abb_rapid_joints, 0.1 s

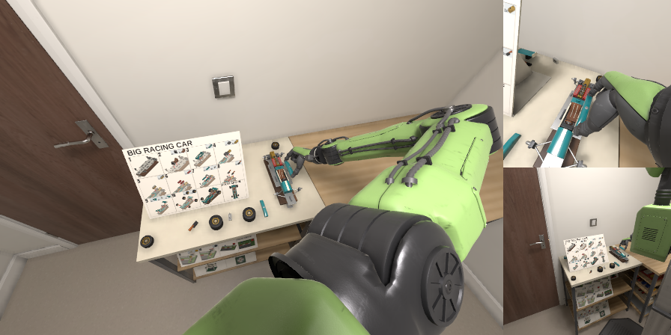R joints -49 88 95 -3 120, 396 -477 114, 14 34 -93, 91 -41 -2, 48, tips 16 5 126, 15 90 127, 6 46 63, -10 43 56. Torso joints 793. Base. Head -38 52. Camera 109 -47 741, 49 -38 -79, -61 -79 0
MoveAbsJ [-48.8,88.0,94.9,-3.2,120.0], vmax, fine, tool0;
g_MoveTo 48.3;
Set_thumb [15.6,4.5,125.7];
Set_index [15.2,90.2,127.3];
Set_middle [6.2,45.5,62.5];
Set_ring [-9.9,43.4,55.8];
Set_torso [792.8];
Set_base [0.0,0.0,0.0];
Set_head [-37.9,52.1];

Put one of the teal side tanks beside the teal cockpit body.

MoveAbsJ [-49.4,88.8,96.9,-7.6,118.7], vmax, fine, tool0;
g_MoveTo 32.8;
Set_thumb [15.7,19.4,125.8];
Set_index [15.9,74.3,128.1];
Set_middle [6.2,45.6,62.5];
